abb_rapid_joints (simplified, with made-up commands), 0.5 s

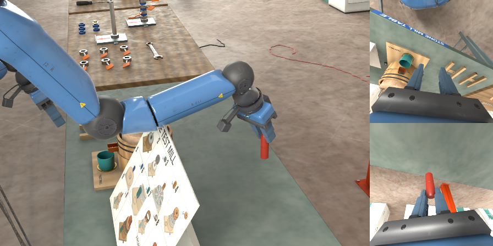R joints 24 27 78 11 -78 -23, 656 -430 175, 48 -1 -87, 1 100 -1, 21. L joints -30 -24 134 -5 -89 14, 330 94 154, 36 -10 -93, 26 97 0, 40. Torso joints 829. Base. Camera -213 -1120 805, 57 67 -47, 74 -67 -4
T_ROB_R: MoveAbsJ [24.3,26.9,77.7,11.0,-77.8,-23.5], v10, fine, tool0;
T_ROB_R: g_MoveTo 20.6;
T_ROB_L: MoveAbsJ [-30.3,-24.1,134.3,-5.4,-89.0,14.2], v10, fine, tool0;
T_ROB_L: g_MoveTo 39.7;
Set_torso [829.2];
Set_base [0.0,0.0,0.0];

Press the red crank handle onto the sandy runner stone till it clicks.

T_ROB_R: MoveAbsJ [17.3,18.0,101.9,12.6,-93.4,-22.7], v300, fine, tool0;
T_ROB_R: g_MoveTo 0.3;
Set_base [0.0,0.2,0.0];
